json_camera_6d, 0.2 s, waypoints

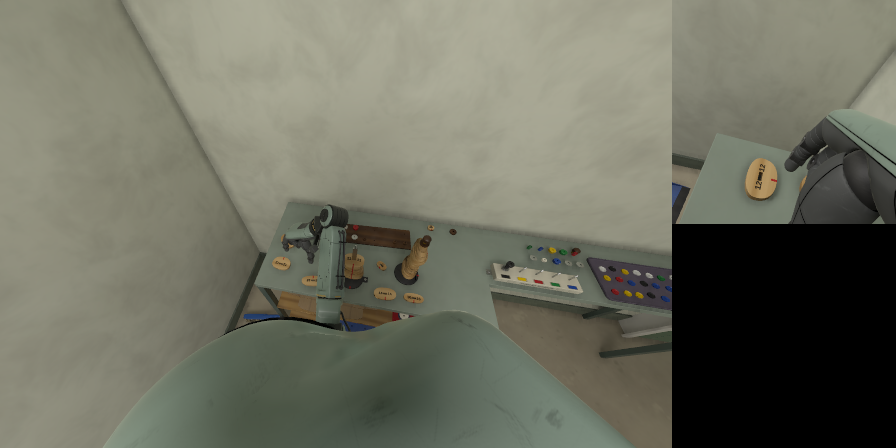R -144 113 855, -9 73 68, -88 -38 28, 62, tips 20 0 149, 20 110 151, 8 52 88, -13 48 78. Base. Head -40 54. Camera 886, 0 -59 -80
{"arm": {"position": [-0.144, 0.113, 0.855], "rotation": [-0.462, 0.571, -0.679, -0.882, -0.375, 0.284], "gripper": 0.062, "thumb": [0.020, 0.000, 0.149], "index": [0.020, 0.110, 0.151], "middle": [0.008, 0.052, 0.088], "ring": [-0.013, 0.048, 0.078]}, "base": [0.000, 0.000, 0.000], "head": [-0.691, 0.936]}

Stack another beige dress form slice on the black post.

{"arm": {"position": [-0.185, 0.125, 0.894], "rotation": [-0.255, 0.649, -0.717, -0.966, -0.210, 0.154], "gripper": 0.057, "thumb": [0.020, 0.005, 0.149], "index": [0.020, 0.106, 0.151], "middle": [0.008, 0.052, 0.086], "ring": [-0.013, 0.048, 0.076]}, "base": [0.000, 0.000, 0.000], "head": [-0.691, 0.936]}
